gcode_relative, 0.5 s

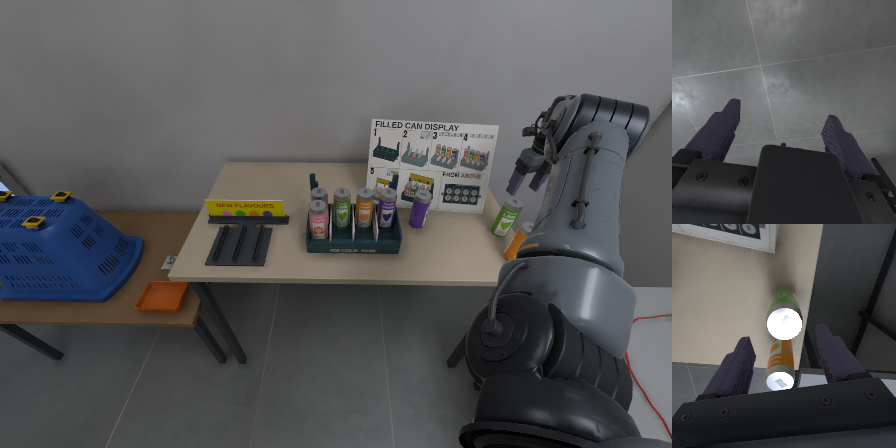R -97 -905 991, 0 0 -100, -83 -56 0, 68. L 584 152 746, 0 0 -100, 0 -100 0, 94. Base. Head -70 45. Camera 187 -77 1523, 24 -67 -71, -94 -34 0

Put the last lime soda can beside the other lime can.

T1 G91 G1 X0.0 Y0.2 Z-25.3
